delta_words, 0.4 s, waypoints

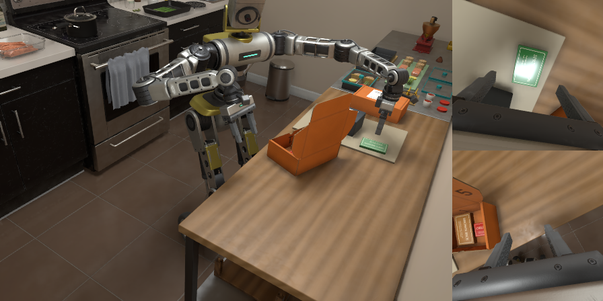R 115 665 1098, 38 90 -22, -75 16 -64, 60. L 674 722 1326, 0 100 0, -46 0 -89, 110. Base. Camera 1684, 4 56 83, 100 -7 0

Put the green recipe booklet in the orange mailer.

R right 0 L down 23 near 1 tipaway 0 close 18 B500500500
